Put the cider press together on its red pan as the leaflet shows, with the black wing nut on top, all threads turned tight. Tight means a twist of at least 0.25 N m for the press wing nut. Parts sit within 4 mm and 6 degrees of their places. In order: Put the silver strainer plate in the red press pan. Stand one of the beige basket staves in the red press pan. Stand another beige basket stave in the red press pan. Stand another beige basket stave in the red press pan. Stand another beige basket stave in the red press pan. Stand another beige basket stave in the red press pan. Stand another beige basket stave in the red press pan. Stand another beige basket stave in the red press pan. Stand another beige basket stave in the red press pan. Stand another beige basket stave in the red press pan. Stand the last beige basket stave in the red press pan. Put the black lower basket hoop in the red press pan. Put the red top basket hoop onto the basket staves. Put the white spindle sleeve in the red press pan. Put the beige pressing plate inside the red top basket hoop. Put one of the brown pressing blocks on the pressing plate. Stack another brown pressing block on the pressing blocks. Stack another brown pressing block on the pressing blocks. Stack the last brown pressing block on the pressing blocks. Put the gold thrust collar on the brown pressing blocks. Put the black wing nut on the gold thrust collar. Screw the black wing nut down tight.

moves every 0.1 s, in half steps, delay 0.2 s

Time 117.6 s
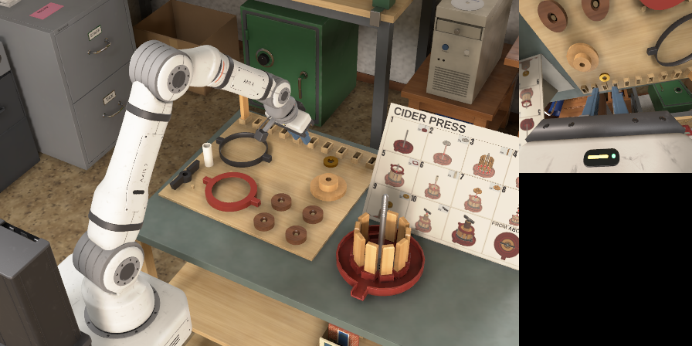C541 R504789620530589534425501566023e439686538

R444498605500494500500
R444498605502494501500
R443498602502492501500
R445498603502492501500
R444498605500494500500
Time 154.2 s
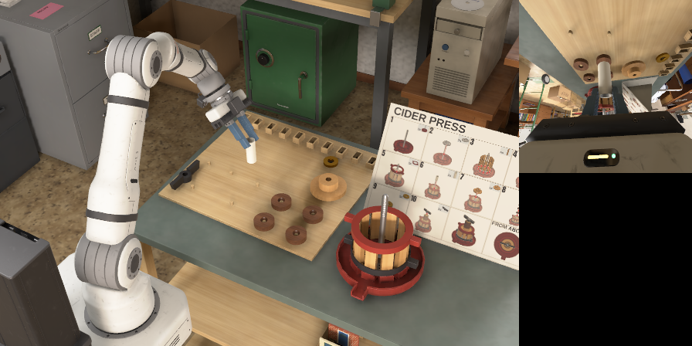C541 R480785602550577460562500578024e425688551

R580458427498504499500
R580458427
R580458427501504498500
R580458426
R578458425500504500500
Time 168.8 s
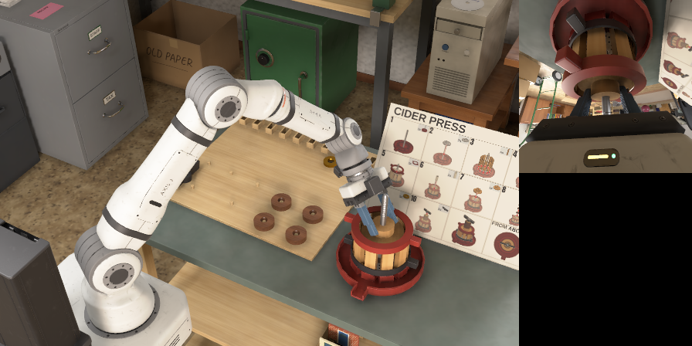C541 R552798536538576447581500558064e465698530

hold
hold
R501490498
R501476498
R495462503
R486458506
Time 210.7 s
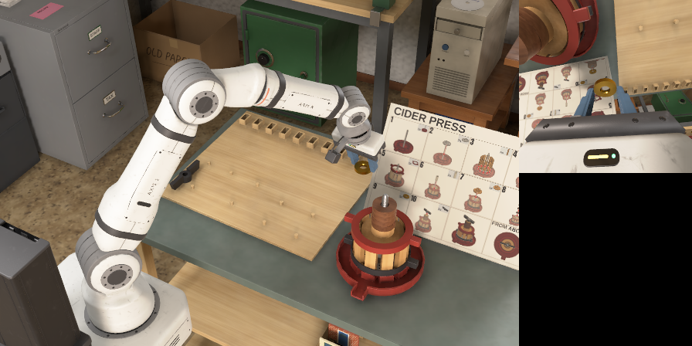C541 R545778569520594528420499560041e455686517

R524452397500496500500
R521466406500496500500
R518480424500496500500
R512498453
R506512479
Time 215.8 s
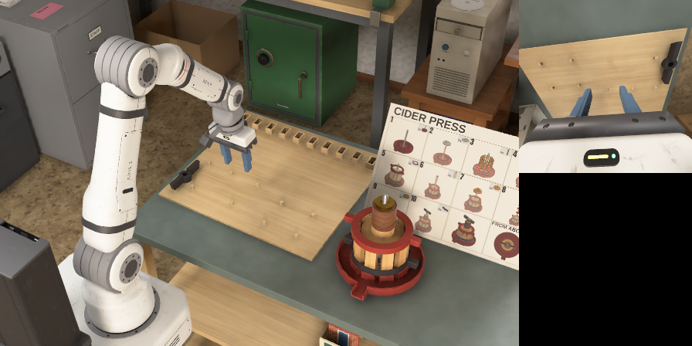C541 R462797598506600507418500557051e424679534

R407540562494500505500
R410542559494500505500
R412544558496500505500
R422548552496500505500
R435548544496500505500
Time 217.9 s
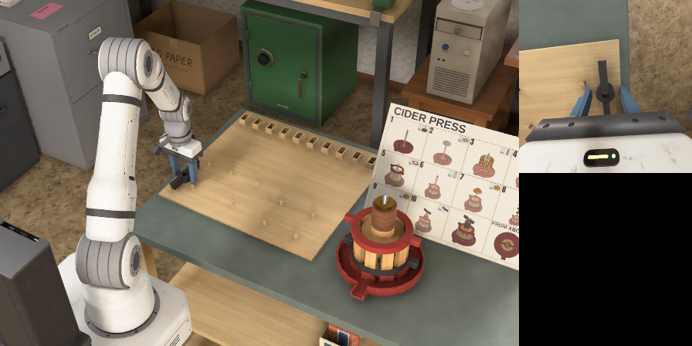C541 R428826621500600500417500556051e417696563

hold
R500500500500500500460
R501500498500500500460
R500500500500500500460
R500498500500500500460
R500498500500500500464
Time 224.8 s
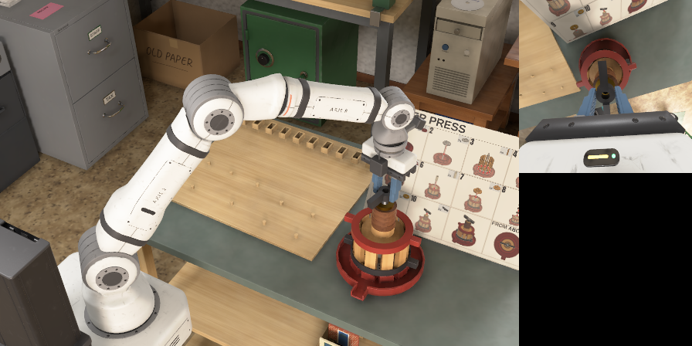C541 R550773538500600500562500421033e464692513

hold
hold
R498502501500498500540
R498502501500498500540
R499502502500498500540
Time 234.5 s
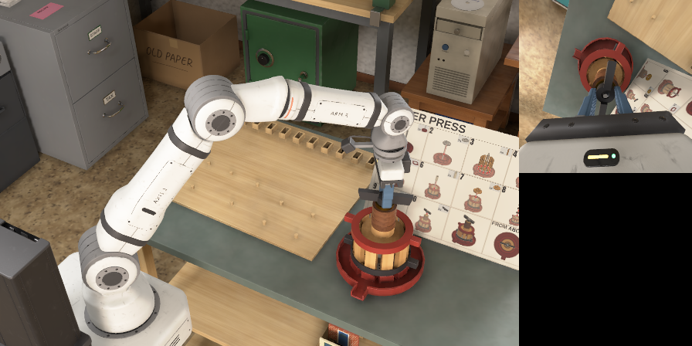C541 R550776538500600500512500599033e465692513

R498500499500534500500
R500500500500520500500
R500500500
hold
R500500500500504500500
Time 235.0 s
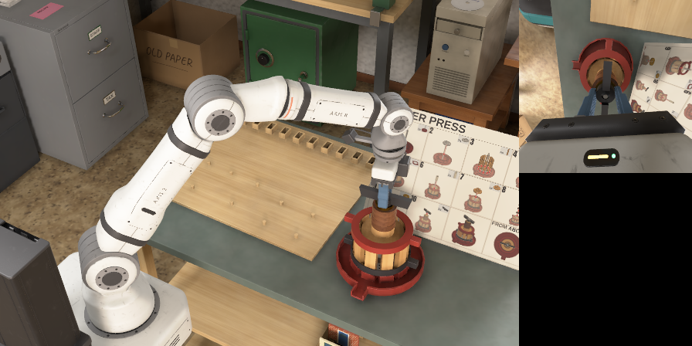C541 R550776538500600500535500594033e465692513

hold
hold
R500500500500502500517
hold
hold
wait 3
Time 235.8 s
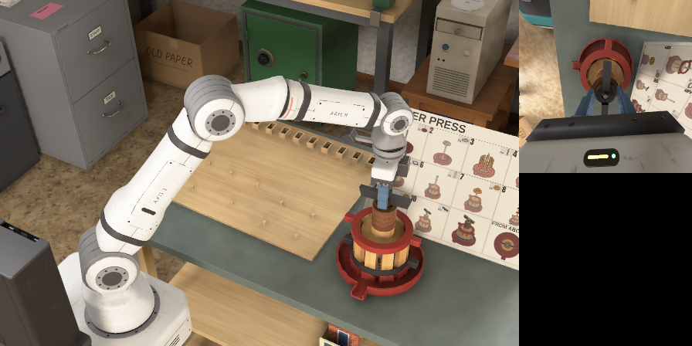C541 R550776538500600500536500593049e465692513

R500498500
R500482500
R498462499
R495438503
R485428510
R461432528
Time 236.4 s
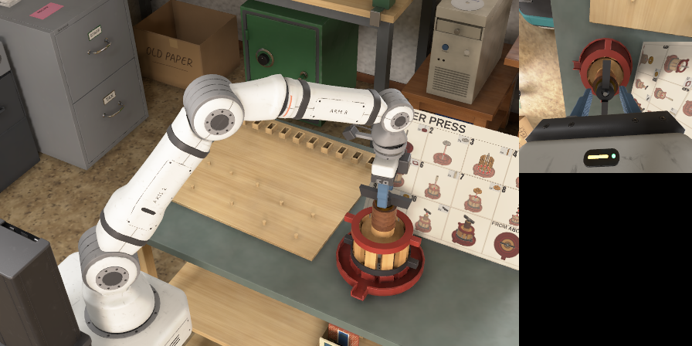C541 R550772538500600500536500593050e463691513

R432448547
R413466562
R405480568
R403490568
R403492568
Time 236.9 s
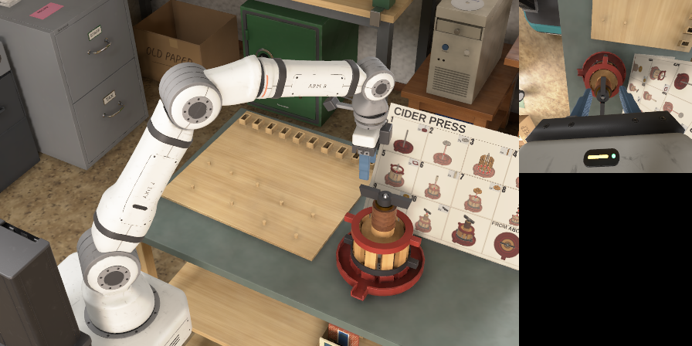C541 R536758548500600500536500593050e449682515

R411494563
R421496556
R443498538
R467498521
R487498509
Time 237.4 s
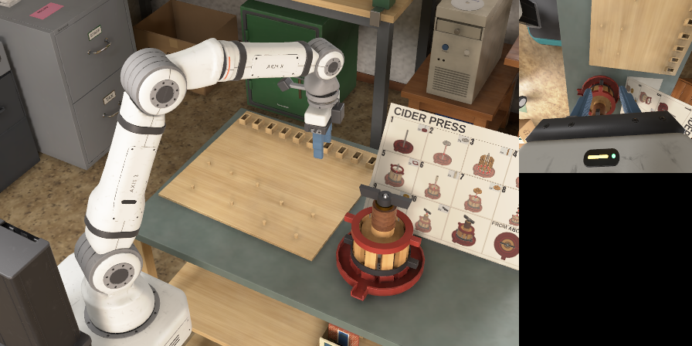C541 R513757564500600499536501593050e436677516

hold
hold
R500500500
hold
hold
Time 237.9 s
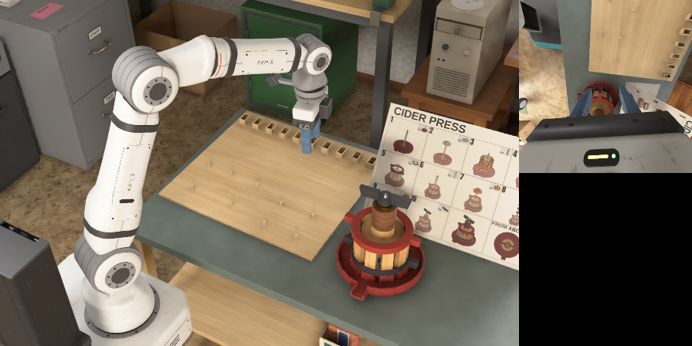C541 R511757565500600500536500593050e435677516

hold
hold
hold
hold
hold
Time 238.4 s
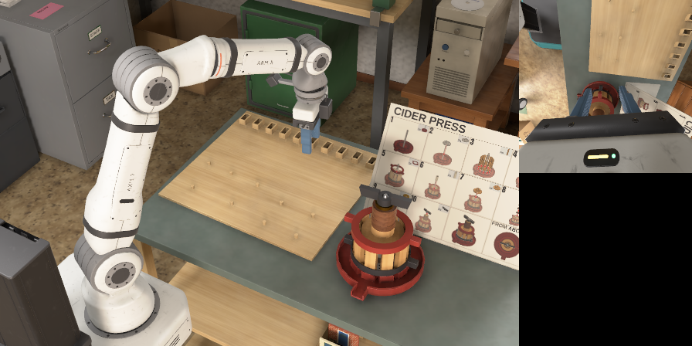C541 R511757565500600500536500593050e435677517

done
